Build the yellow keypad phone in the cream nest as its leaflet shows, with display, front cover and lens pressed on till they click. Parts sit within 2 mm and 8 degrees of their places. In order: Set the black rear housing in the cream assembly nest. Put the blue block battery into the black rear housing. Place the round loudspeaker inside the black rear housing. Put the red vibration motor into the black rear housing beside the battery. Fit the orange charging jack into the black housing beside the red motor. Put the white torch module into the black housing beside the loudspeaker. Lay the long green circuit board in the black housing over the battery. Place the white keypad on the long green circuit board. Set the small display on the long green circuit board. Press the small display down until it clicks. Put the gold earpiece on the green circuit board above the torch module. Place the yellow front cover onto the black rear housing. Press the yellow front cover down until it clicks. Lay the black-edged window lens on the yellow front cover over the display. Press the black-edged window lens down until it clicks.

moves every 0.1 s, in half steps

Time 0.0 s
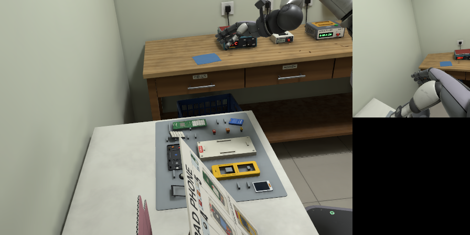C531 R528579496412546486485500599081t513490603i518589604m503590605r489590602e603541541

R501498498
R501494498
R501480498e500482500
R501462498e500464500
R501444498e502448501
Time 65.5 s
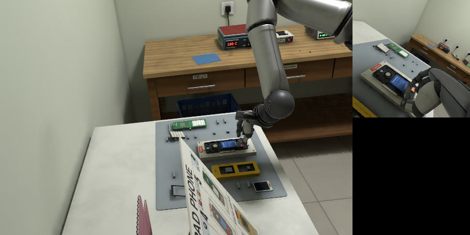C531 R532638446465594499496499600006t515526591i515553592m506536562r492534556e551543469

R432498379499496498500
R430498375499494498500e470524406
R432500379
R436504390497496499500
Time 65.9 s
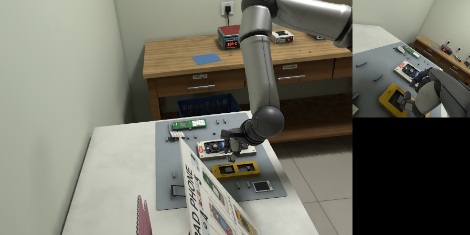C531 R519638425467594499494499600006t515526591i515553592m506536562r492534556e545547453

R442510407497496499500
R453516428497496499500
R463522450
R473522470
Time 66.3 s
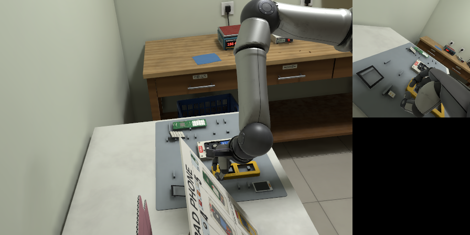C531 R511640413468595498492500600006t515526591i515553592m506536562r492534556e543552443

R483518485500498500500
hold
R499504498
hold
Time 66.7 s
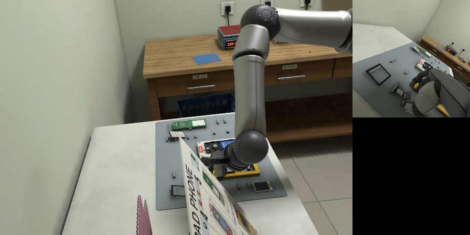C531 R508643410468595497491500600006t515526591i515553592m506536562r492534556e543554440

R502500499
hold
R500502500
R491516499
R482532498
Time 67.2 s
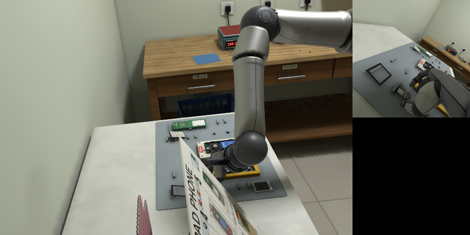C531 R507644410468595497491500600006t515526591i515553592m506536562r492534556e542555440

R480538497
R486534497
R493520498
hold
